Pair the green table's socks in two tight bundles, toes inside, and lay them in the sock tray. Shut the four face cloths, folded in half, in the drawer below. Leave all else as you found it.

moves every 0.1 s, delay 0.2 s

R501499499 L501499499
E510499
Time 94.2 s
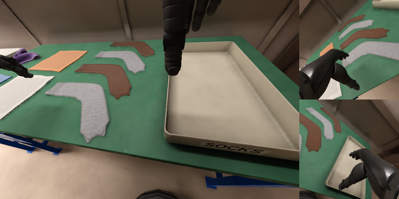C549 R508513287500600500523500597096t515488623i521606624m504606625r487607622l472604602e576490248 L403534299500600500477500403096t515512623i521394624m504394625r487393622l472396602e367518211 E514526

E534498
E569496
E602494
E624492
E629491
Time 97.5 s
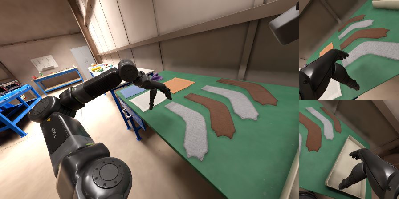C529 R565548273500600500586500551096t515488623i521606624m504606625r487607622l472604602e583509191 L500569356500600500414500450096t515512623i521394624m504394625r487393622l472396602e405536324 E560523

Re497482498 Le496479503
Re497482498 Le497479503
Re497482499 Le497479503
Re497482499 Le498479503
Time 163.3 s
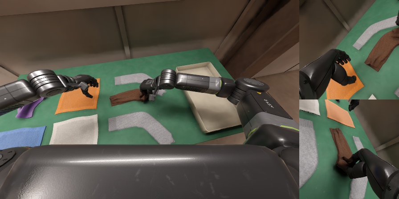C561 R496633333502600500415502552002t516543622i519561626m504559625r488553622l473555609e594582303 L423614328500600500490500401055t515488624i521418625m504418625r487418622l472415610e364555249 E500560

R493497503494496489500
R493498503494496489500
R493499503494496489500
R493499503495496489500
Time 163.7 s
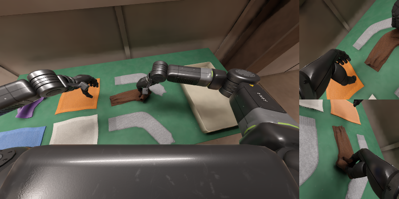C561 R494632334516598491414518548002t516542623i519561626m504558625r488553622l473555609e585577309 L424614328500600500490500401055t515488624i521418625m504418625r487418622l472415610e364556249 E500560

R492499503495495489500
R492499504495495489500
R492500503495496489500
R492500503495496489500
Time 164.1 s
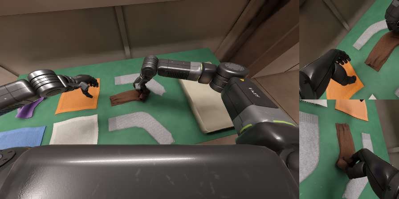C561 R491632335531594486415534540002t516542623i519561626m504558625r488553622l473555609e575574314 L424614328500600500490500401055t515488624i521418625m504418625r487418622l472415610e364556249 E500560

R491499503495496489500
R491500504496495489500
R491500504496495489500
R491502503496495489500
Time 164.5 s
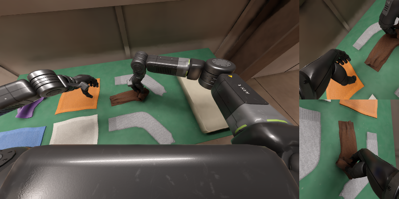C561 R488632336545587481419549533002t517542623i519561626m504558625r488553622l473555609e563571316 L424614328500600500490500401055t515488624i521418625m504418625r487418622l472415610e364556249 E500560

R491503503497495488500
R491504503497495488500
R490505504497495489500
R490507504497495489500
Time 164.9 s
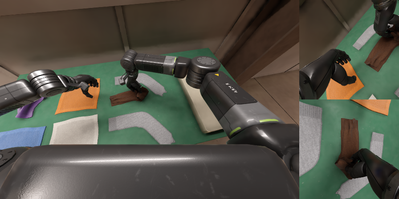C561 R485633338559578481426563525002t517542623i519560626m504557625r488553622l473555609e549569317 L424614328500600500490500401055t515488624i521418625m504418625r487418622l472415610e364556249 E500560

R490510503497495488500i501479492
R491510502498496489500
R493510501498497491500
R496507501499498495500t502529484m501491496l500499500
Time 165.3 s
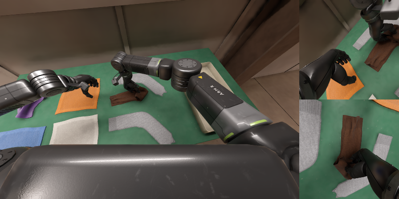C561 R482636340572567481435574517002t517542623i520560626m504557624r488553622l473555609e533569314 L424614328500600500490500401055t515488624i521418625m504418625r487418622l472415610e364556249 E500560

Rr500499500
R501500500500499500500t502530484
hold
Ri499479491
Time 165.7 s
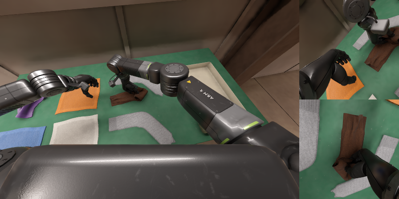C561 R480638340576562482440579514002t518542623i521560626m504557624r488553622l472554609e523570309 L424614328500600500490500401055t515488624i521418625m504418625r487418622l472415610e364556250 E500560

hold
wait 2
R501499498
hold
hold
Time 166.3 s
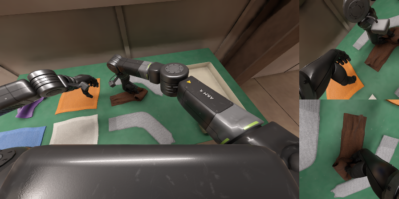C561 R480638340576562482440578514002t518542623i520560626m504557624r488552622l472554609e523570309 L424614328500600500490500401055t515488624i521418625m504418625r487418622l472415610e364556249 E500560

hold
R502498499
R502497499t500522490i500484494m500494498r500502500l500502500
R503496499t498503498i500495498m500501500r500508500l499508500
R503496499t497494501i500499499m500502500l500506500
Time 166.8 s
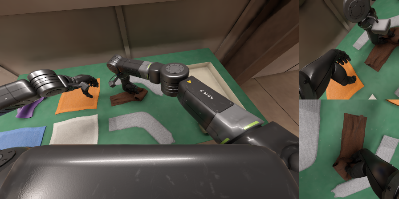C561 R480638340576562482440578514002t518542623i521560626m504557625r488552622l472554609e523570309 L424614328500600500490500401055t515488624i521418625m504418625r487418622l472415610e364556249 E500560

R503496499t497487501i500506499m500508500r500510500l500510500
R503497499t498485501i500508500m500510500r500508500l500508500
R502497499m500507500l500507500
Rt500497500i500502500m500502500
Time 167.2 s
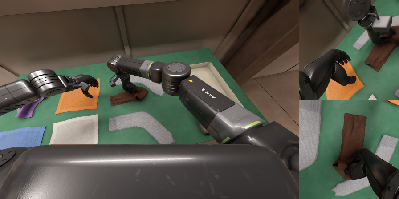C561 R481637340576562482440578514016t515532624i521563625m504563625r488563622l472564609e524570310 L424614328500600500490500401055t515488624i521418625m504418625r487418622l472415610e364556249 E500560

Rt500501500
Rt500502500i500499500m500499500
hold
Rt500501500
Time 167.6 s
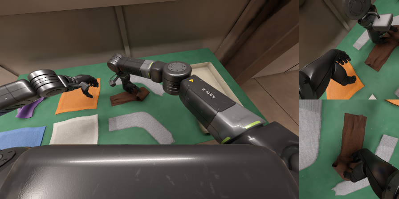C561 R481637340576562482440578514026t515526624i521567625m504567625r488566622l472569609e525570310 L424614328500600500490500401055t515488624i521418625m504418625r487418622l472415610e364556249 E500560

Rt500502500i500499500m500499500r500499500l500499500
R498497499t500504499r500495500l500495500
R495495500t500501500r500500499l500499500
R491492501t500503499i500499500r500496500l501496500
R492492501t500499500r500502500l500502500e486503492
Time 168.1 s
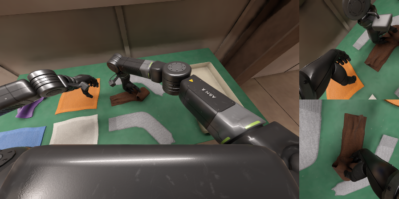C561 R481636340576562482440578514022t515529624i521566625m504566625r488564622l472566609e525570310 L424614328500600500490500401055t515488624i521418625m504418625r487418622l472415610e364556249 E500560

R495494500l500502500e491505493
hold
Ri500501500
hold
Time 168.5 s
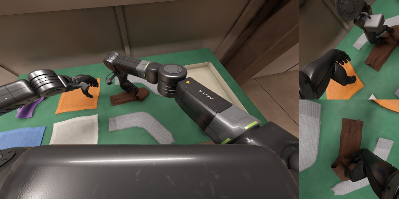C561 R478634341576562482440578514021t515529624i521565625m504566625r487565622l472567609e521570308 L424614328500600500490500401055t515488624i521418625m504418625r487418622l472415610e364556249 E500560

hold
hold
hold
hold
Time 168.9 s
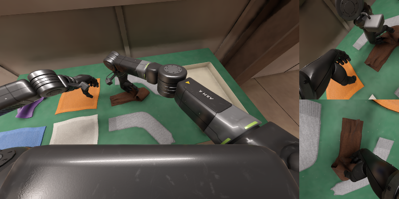C561 R478634341576562482440578514022t515529624i521566625m504566625r487566622l472568609e520571308 L424614328500600500490500401055t515488624i521418625m504418625r487418622l472415610e364556249 E500560

hold
R499498500501500502500t500499500m500501500r500501500l500501500
R497497501502501505500
R495496501503502509500
R495495501503503512500t500496500i500504500m500503500r500504500l500504500
R494494501503502513500
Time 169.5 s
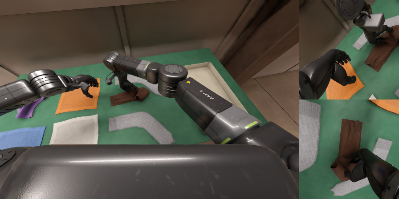C561 R477634341575564483438577515023t515528624i521566625m504566625r487566622l472568609e522570309 L424614328500600500490500401055t515488624i521418625m504418625r487418622l472415610e364556249 E500560

R495494501503502513500
R494493501504502513500
R495492500504502513500
R496491500504502514500e524499508
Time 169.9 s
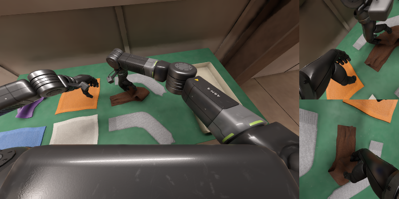C561 R474633342563576484427565520030t515524624i521569625m504569625r487570622l472572609e530571312 L424614328500600500490500401055t515488624i521418625m504418625r487418622l472415610e364556249 E500560

R498491500503502514500t500496500i500503500m500504500r500503500l500504500e526496508
R499490500503502513500t500492500i500508500m500508500r500508500l500508500e526496506
R501491499503501513500i500507500e526501504
R502490499504501513500
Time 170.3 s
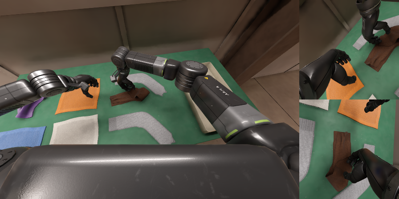C561 R471630342548586486417550525032t515523624i521570625m504570625r487571622l472573609e540572315 L424614328500600500490500401055t515488624i521418625m504418625r487418622l472415610e364556249 E500560

R504490498504501513500
R505489498504502513500
R507489498504501513500
R508488498504501513500
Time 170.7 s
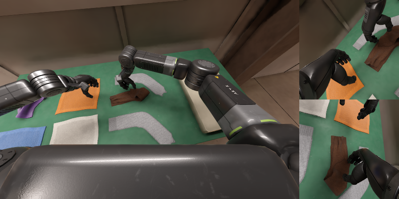C561 R471627342533594490411534529046t514517624i521577625m504577625r487578622l472580609e551573316 L424615328500600500490500401055t515488624i521418625m504418625r487418622l472415610e364556249 E500560

R509487497504501513500
R510487497504501513500
R511487497504501513500
R510489497503501511500
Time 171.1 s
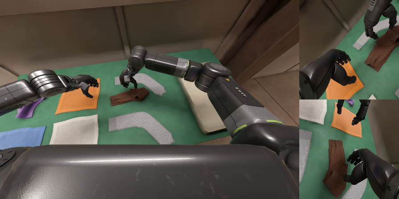C561 R473623342516599495407517531046t515516624i521577625m504577625r487578622l472580609e562575315 L424615328500600500490500401055t515488624i521418625m504418625r487418622l472415610e364556249 E500560

R508492497502501508500
R505495498
hold
hold
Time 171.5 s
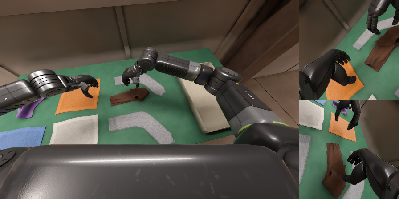C561 R475619341502600500406501533046t515516624i521577625m504577625r487578622l472580609e572578313 L424614328500600500490500401055t515488624i521418625m504418625r487418622l472415610e364556249 E500560

R501499500
hold
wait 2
R501499500
hold
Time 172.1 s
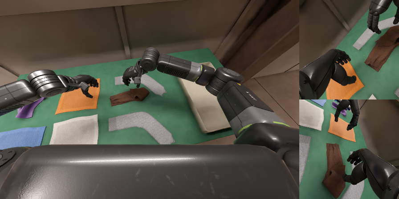C561 R476619341501600500406501533046t515516624i521577625m504577625r487578622l472580609e573579312 L424615328500600500490500401055t515488624i521418625m504418625r487418622l472415610e364556249 E500560

R501499500
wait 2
R509497499 L502499500500503500500t500496500i500505500m500505500r500504500l500503500
R518493499500500501500 L504498501500507500500t501492500i500504500m500502500l500505500
R529489499 L507498501500512500500t500497500i500502500r500502500l500500499
R536486498 L509497502500515500500t500496500i500502500m500501500r500501500l500502500
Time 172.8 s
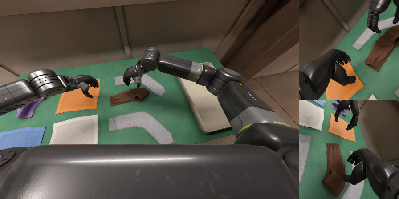C561 R477619341501600500406501533046t515516624i521577625m504577625r487578622l472580609e574578312 L424615328500600500487500401050t515486624i521421625m504420625r487420622l472417610e364556249 E500560

R540486498e535490492 L511498502500517500500t501489498i500507499m500505499r500501500l500501500
R540486498 L512498503500518500500t500499500i500501500m500501500
R539487497 L513499503500518500500t500504500m500500501
R538488497 L513498503501518500500t499507501m500499501
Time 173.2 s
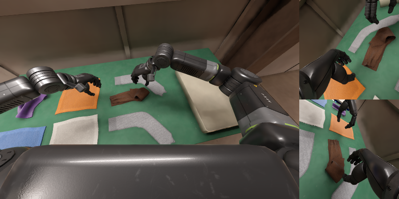C561 R490614341500600500406500533046t515516624i521577625m504577625r487578622l472580609e585576309 L427614329500600500468500405037t516477623i521426625m504423625r487422622l472420609e364556250 E500560

R537490497 L514498503500518500500
R536492497 L515498503500518500500
R535495497500499500500 L517499502500518500500
R535497496 L517499502500518500500
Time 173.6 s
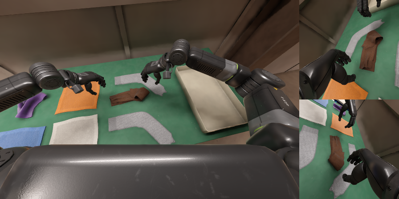C561 R504610340500600500406500533046t515516624i521577625m504577625r487578622l472580609e598573304 L432614330500600500447500416046t515483624i521423625m504422626r487422622l472420609e364558253 E500560

R535498496 L519499502500519500500
R535499495500499500500 L519499503500520500500
R535500495 L522500503500520500500
R534499495499498500500 L523500503500520500500
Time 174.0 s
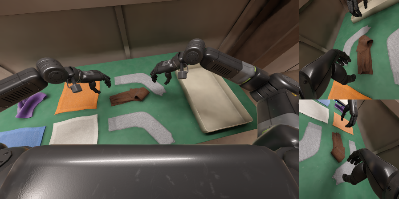C561 R517609338500600501405499532046t515516624i521577625m504577625r487578622l472580609e608572297 L438614331500600500427500431046t515484624i521423625m504422626r487422622l472420609e366562258 E500560

R533499496e522492479 L524501503500520500500
R533499495500498500500e521492478 L525502503500520500500
R531499495e519492479 L526502504501520500500
R528500494500499500500 L527502503501520500500
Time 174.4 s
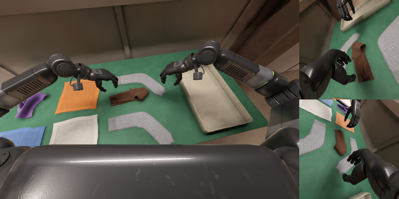C561 R530609337499600500405499530046t515516624i521577625m504577625r487578622l472580609e616570289 L446614332500600500412500453046t515484624i521423625m504422626r487422622l472420609e370568266 E500560

R525499495500499500500 L527502503500520500500
R522499495 L527502504500520500500
R517499495500499500500 L527503504500520501500
R514500494499499500500 L529503504501520502500e524507530
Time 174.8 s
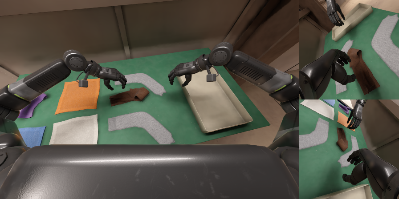C561 R540609335499600501404499529046t515516624i521577625m504577625r487578622l472580609e623568281 L456615334500600500403500477046t515484624i521423625m504422626r487422622l472420609e376573277 E500560

R510499494 L531504503501519503500
R509499494 L534505503501519504500
R508499493 L536506502501519505500
R508499493 L538507501502520505500
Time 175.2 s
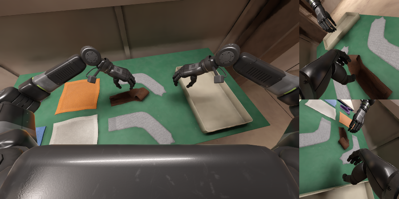C561 R545609333499600500404499528046t515516624i521577625m504577625r487578622l472580609e626566277 L467617335497600501400497503046t515484624i521423625m504422626r487422622l472420609e385577288 E500560

R507499494 L537509501502519505500
R506499494 L536511500502520505500
R504500495 L531512500501519505500
R503499496 L527514498501519505500
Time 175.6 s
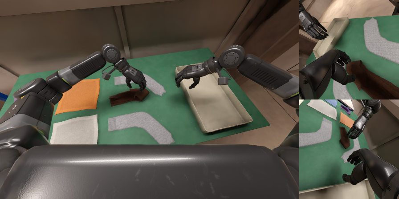C561 R548609331499600500404499528046t515516624i521577625m504577625r487578622l472580609e627565273 L481621336491600504405490529046t515484624i521423625m504422626r487422622l472420609e399579300 E500560

R501499497 L518517498502517505500
R501498497 L512519498502515504500
L505527498502510504500
L503533497502504503500
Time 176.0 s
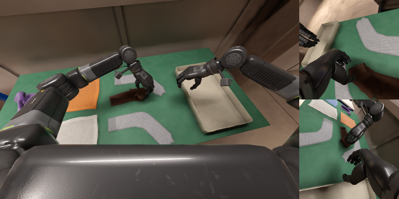C561 R549609330499600500404499528046t515516624i521577625m504577625r487578622l472580609e628565272 L490627336486599509415483551046t515484624i521423625m504422626r487422622l472420609e412581307 E500560

L499532498e504510497
L498524499
L498512501
hold
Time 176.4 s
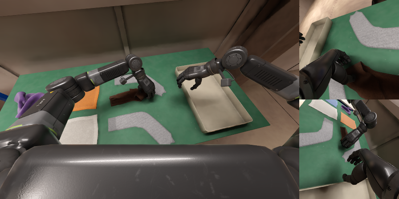C561 R549609329499600500404499528046t515516624i521577625m504577625r487578622l472580609e628565271 L492638336483598511419480555046t515484624i521423625m504422626r487422622l472420609e417584307 E500560

hold
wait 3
R498499499 L498499498
R497499499 L497499498
hold
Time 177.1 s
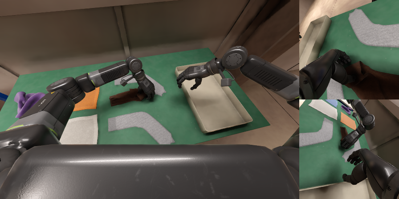C561 R549609329499600500404499528046t515516624i521577625m504577625r487578622l472580609e628565271 L492640336483598511419480555046t515484624i521423625m504422626r487422622l472420609e417585307 E500560

L498499499
hold
hold
hold
hold
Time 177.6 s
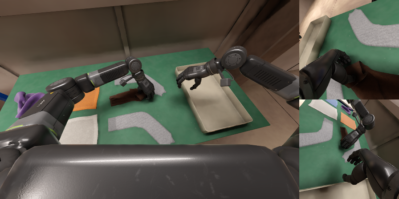C561 R549609329499600500404499528046t515516624i521577625m504577625r487578622l472580609e628565272 L491640336483598511419480555046t515484624i521423625m504422626r487422622l472420609e416585306 E500560

L498500499
hold
L498501499
Lt501500500
hold
L499500499
hold
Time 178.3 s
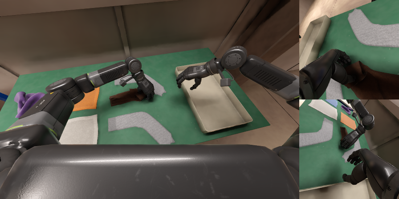C561 R549609329499600500404499528046t515516624i521577625m504577625r487578622l472580609e628565272 L491641336483598511419480555046t515484624i521423625m504422626r487422622l472420609e416585306 E500560

Lt500501500
L499500500
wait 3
Lt500499500r500503500l500503500
L498500499501500501500t500494500i500502500m500502500r500506500l500506500
L497500500t500497500i500503500m500504500r500503500l500502500
L497500500501500501500t500495500m500502500r500504500l500504500
